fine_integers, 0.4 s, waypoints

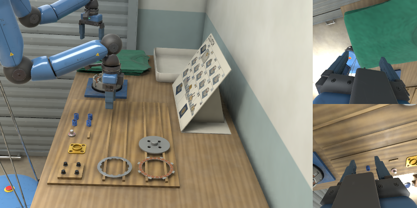R 460 -249 92, 0 1 -100, -43 -90 -1, 57. L 553 352 137, 0 0 -100, 72 -70 0, 94. Base. Camera 43 -1519 777, 38 80 -46, 91 -40 7
46004,-24878,9218,-30597,6864,3,5740,55333,35197,13694,-28903,-12241,19,9400,0,0,0

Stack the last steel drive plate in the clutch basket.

42226,-39288,8099,-30495,7395,41,5740,55332,35201,13691,-28897,-12239,19,9400,6,-6,-1
